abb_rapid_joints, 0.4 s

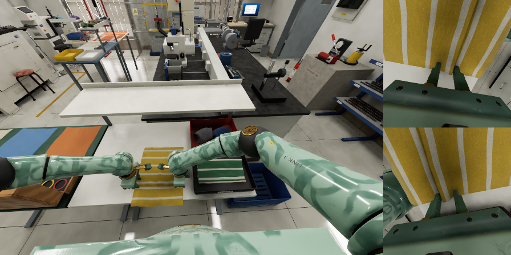R joints 69 -4 -122 72 91 -64 17, 350 39 14, 0 1 -100, 100 -2 0, 30. L joints 64 46 -112 96 76 -62 -9, 355 260 14, 0 1 -100, -100 1 0, 31. Torso joints 451. Base. Head -3 48. Camera 112 -4 687, 67 -3 -74, -5 -100 0
T_ROB_R: MoveAbsJ [68.9,-4.1,-122.2,71.7,90.8,-64.3,16.6], vmax, fine, tool0;
T_ROB_R: g_MoveTo 29.7;
T_ROB_L: MoveAbsJ [64.2,46.0,-112.1,96.4,76.3,-62.0,-9.0], vmax, fine, tool0;
T_ROB_L: g_MoveTo 30.5;
Set_torso [450.9];
Set_base [0.0,0.0,0.0];
Set_head [-2.9,47.9];

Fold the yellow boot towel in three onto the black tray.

T_ROB_R: MoveAbsJ [68.6,-4.1,-122.0,71.2,91.3,-64.3,15.7], vmax, fine, tool0;
T_ROB_R: g_MoveTo 29.9;
T_ROB_L: MoveAbsJ [64.1,46.0,-112.0,96.4,76.3,-61.9,-9.1], vmax, fine, tool0;
T_ROB_L: g_MoveTo 26.2;
Set_head [-3.1,48.0];
